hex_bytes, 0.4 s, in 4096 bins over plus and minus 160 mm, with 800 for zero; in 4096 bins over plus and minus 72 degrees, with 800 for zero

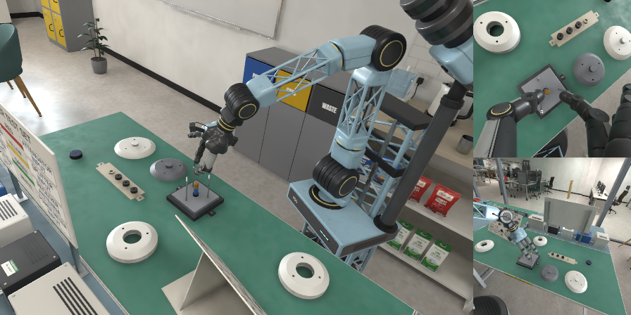R -51 655 881, -41 91 7, -16 -14 98, 27, tips 0 -26 175, 30 125 157, 0 24 178, -30 124 157. Base. Camera 826, 7 57 82, 99 -12 0

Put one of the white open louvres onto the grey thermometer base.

83580F7B48B76CB5DBD22800800800800800800800800800800800800800800800
